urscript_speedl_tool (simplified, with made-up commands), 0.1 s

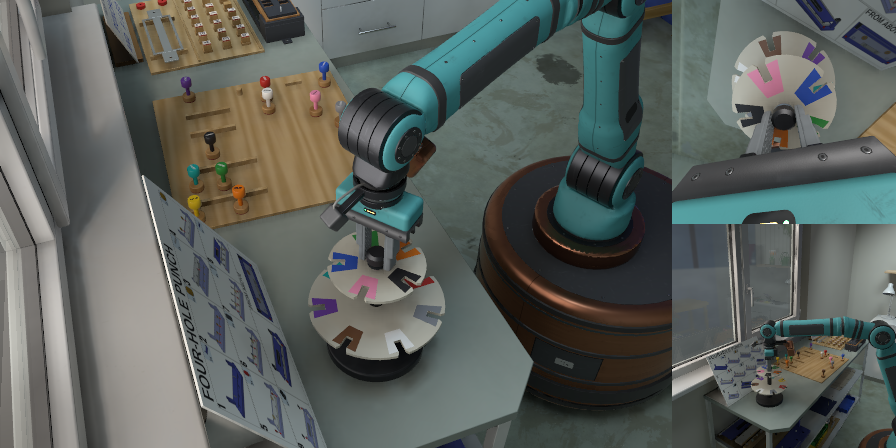R 43 751 700, 0 100 0, -84 0 54, 30. Camera 956, -2 70 71, 100 2 0

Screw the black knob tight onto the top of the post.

speedl(in_tool([0.000, 0.000, 0.000, 0.00, 0.00, 0.00]), a=5)
rq_move(255)
